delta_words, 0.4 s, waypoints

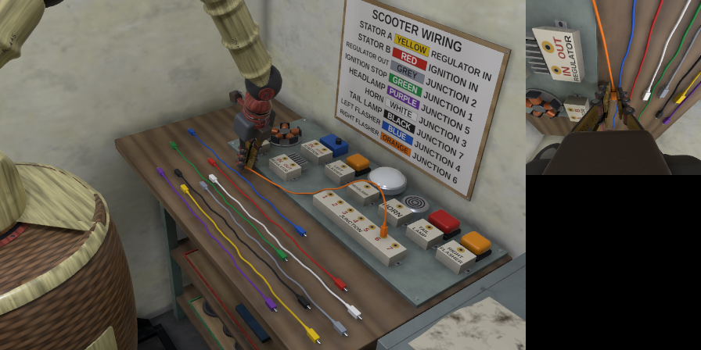R -44 762 1183, -17 94 29, -75 7 -65, 11. Base. Camera 806, 0 56 83, 100 0 0

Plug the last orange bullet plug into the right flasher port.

R right 59 up 69 near 53 tipaway 4 ccw 14 tipright 21 close 11
